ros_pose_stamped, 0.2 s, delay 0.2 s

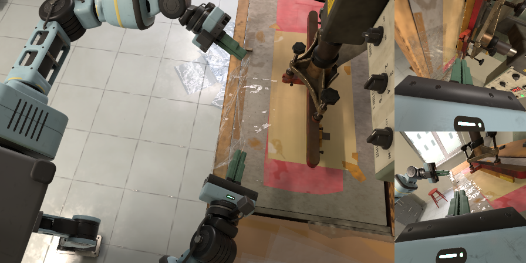R 620 275 865, 15 99 -8, 96 -16 -24, 2. L 591 558 872, 86 -34 -39, 41 0 91, 2. Camera 590 -26 1599, -9 43 -90, 99 16 -2
right_pose: {position: {x: 0.6199, y: 0.2752, z: 0.8653}, orientation: {x: -0.610, y: -0.408, z: -0.457, w: 0.502}}
right_gripper: {position: 0.0017}
left_pose: {position: {x: 0.5914, y: 0.5577, z: 0.8724}, orientation: {x: 0.651, y: 0.518, z: 0.275, w: 0.482}}
left_gripper: {position: 0.0017}

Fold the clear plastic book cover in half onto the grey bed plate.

right_pose: {position: {x: 0.6442, y: 0.2763, z: 0.8543}, orientation: {x: -0.643, y: -0.377, z: -0.445, w: 0.497}}
right_gripper: {position: 0.0002}
left_pose: {position: {x: 0.6094, y: 0.5580, z: 0.8609}, orientation: {x: 0.656, y: 0.525, z: 0.265, w: 0.473}}
left_gripper: {position: 0.0002}
